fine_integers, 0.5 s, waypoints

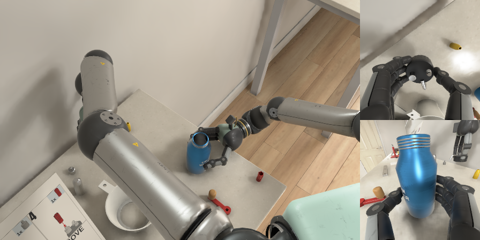R 529 126 53, -29 95 -10, 96 29 0, 63, tips 0 -42 145, 23 38 147, 0 38 147, -23 38 147. L 663 403 74, 1 0 -100, -3 -100 0, 53, tips 0 36 144, 23 -26 146, 0 -35 146, -23 -27 146. Base. Camera -87 417 1139, 56 -20 -80, -28 -96 4
52891,12576,5285,-10475,-14181,-9467,6253,0,-4228,14477,2303,3770,14653,0,3794,14658,-2303,3823,14675,66339,40258,7429,31373,-497,139,5327,0,3587,14430,2303,-2550,14643,0,-3509,14645,-2303,-2705,14639,0,0,0

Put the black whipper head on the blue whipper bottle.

52904,12579,5287,-10475,-14175,-9474,4799,0,-854,13582,2303,1911,14272,0,1917,14276,-2303,1894,14373,64093,35845,10116,30303,7870,-60,3878,0,325,13346,2303,-783,14139,0,-1623,14248,-2303,-815,14049,-6,-21,-2
